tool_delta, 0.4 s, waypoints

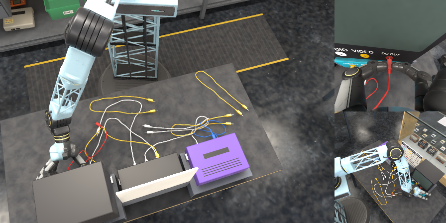R -348 1246 227, 12 60 -79, -95 -16 -26, 6, tips 0 -17 158, 30 126 155, 0 12 160, -30 126 155. Base. Camera 1374, 5 91 41, 100 -6 0

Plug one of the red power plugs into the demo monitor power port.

R507500512500500500494t500523486i500500501m500467474r500500500 B500500500
